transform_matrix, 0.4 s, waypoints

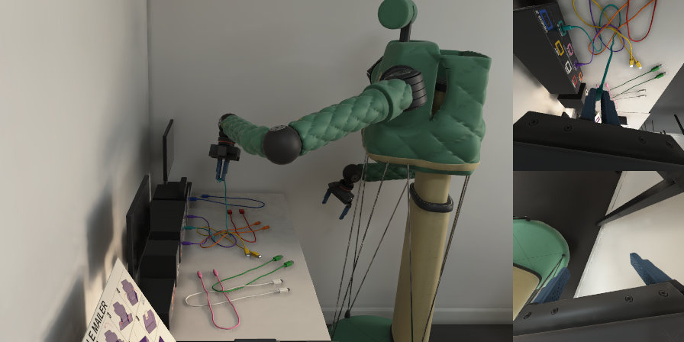R 246 -225 -5, 33 -15 -93, 68 -65 35, 110. L 716 231 269, 8 43 -90, -99 17 0, 11. Base. Camera 413 2043 889, 9 -95 -31, -99 -11 4
right matrix: 0.659 0.677 0.327 0.246 0.745 -0.650 -0.154 -0.225 0.108 0.345 -0.932 -0.005; gripper: 0.110
left matrix: -0.148 -0.986 0.076 0.716 -0.886 0.166 0.432 0.231 -0.439 -0.003 -0.899 0.269; gripper: 0.011
base: 0.000 0.000 0.000

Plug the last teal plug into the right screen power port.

right matrix: 0.659 0.677 0.328 0.247 0.745 -0.650 -0.153 -0.225 0.109 0.345 -0.932 -0.005
left matrix: -0.401 -0.895 0.194 0.752 -0.805 0.445 0.393 0.131 -0.438 0.001 -0.899 0.311; gripper: 0.000
